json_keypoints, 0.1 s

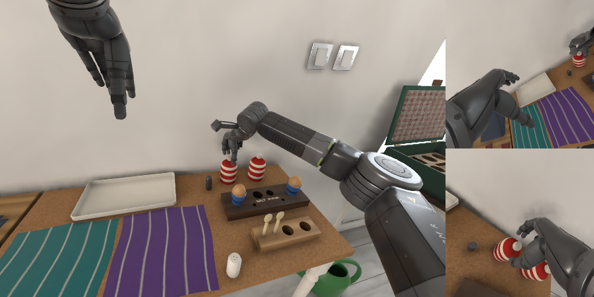R 707 -264 113, 0 0 -100, 100 -3 0, 56, tips 15 11 125, 24 82 125, 6 82 126, -10 41 66, -21 39 59. L 536 25 384, 0 0 -100, -100 0 0, 96, tips 15 12 123, 21 -106 124, 4 -106 125, -13 -107 122, -28 -104 102. Base. Head -19 19. Camera 188 -32 480, 80 -31 -51, -32 -94 7
{"right": {"points": [706.7, -263.6, 232.8, 668.6, -262.5, 112.8, 745.1, -264.6, 112.9], "thumb": [15.2, 10.8, 124.5], "index": [24.0, 82.1, 125.5], "middle": [6.4, 82.4, 125.6], "ring": [-9.8, 40.6, 65.8], "little": [-21.0, 39.2, 59.4]}, "left": {"points": [535.2, 24.2, 503.7, 477.5, 24.5, 383.6, 593.5, 24.5, 383.9], "thumb": [15.1, 12.0, 123.1], "index": [21.1, -105.7, 124.2], "middle": [4.0, -106.2, 125.3], "ring": [-12.5, -106.9, 121.5], "little": [-28.1, -104.4, 102.2]}, "base": [0.0, 0.0, 0.000], "head": [-0.336, 0.340]}

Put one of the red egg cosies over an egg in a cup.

{"right": {"points": [706.6, -263.6, 233.1, 671.7, -262.6, 113.1, 742.0, -264.5, 113.2], "thumb": [15.2, 15.8, 124.5], "index": [24.0, 77.1, 125.5], "middle": [6.4, 77.4, 125.6], "ring": [-9.8, 40.6, 65.9], "little": [-20.7, 39.2, 59.4]}, "base": [0.1, -0.1, 0.000]}
